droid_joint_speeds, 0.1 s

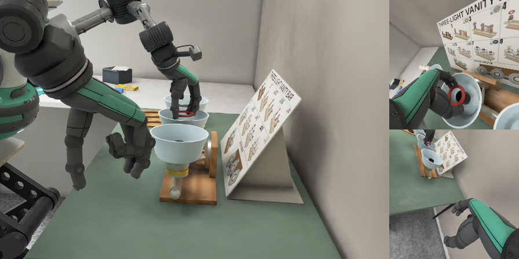R joints 111 100 -73 104 116 -83 -35, 424 -441 232, 1 -1 -100, 74 67 0, 62, tips 14 8 124, 23 85 125, 6 85 126, -10 40 66, -22 39 60. L joints 136 30 -112 111 86 -100 128, 504 119 166, 0 -1 -100, -57 -82 1, 48, tips 15 -13 124, 24 -76 125, 6 -77 125, -10 -43 56, -22 -42 51. Torso joints 156. Base. Camera 534 -945 457, 0 95 -30, 100 2 6

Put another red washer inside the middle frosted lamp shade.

[0.00, 0.00, 0.00, 0.00, 0.00, 0.00, 0.00, 0.36, 0.000, 0.000, 0.000, 0.000, 0.000, 0.000, 0.000, 0.000, 0.000, 0.000, 0.000, 0.000, 0.000, 0.000, 0.000, -0.09, 0.02, -0.05, 0.04, -0.10, 0.06, 0.06, 0.65, 0.016, -0.008, -0.008, 0.000, 0.000, 0.000, 0.000, 0.000, 0.000, 0.000, 0.000, 0.000, 0.000, 0.000, 0.000, 0.000, 0.000, 0.000, 0.00]
